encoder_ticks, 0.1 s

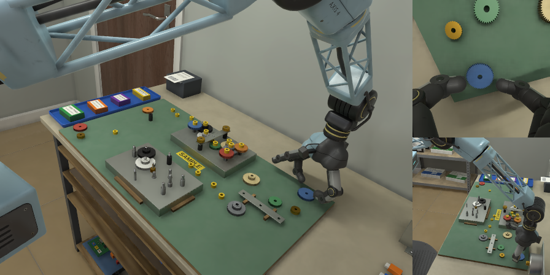R joints 34 66 16 70 -17 52 -74, 784 -328 36, -9 7 -99, 51 86 1, 45, tips 0 -35 158, 30 125 156, 0 33 160, -30 125 156. Torso joints 555. Camera 47 -420 596, 72 44 -54, 57 -82 10
2434,2799,2233,2849,1852,2645,1203,45,0,-35,158,30,125,156,0,33,160,-30,125,156,555

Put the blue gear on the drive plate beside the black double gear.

2433,2800,2232,2850,1851,2638,1205,45,0,-35,158,30,125,156,0,33,160,-30,126,156,555
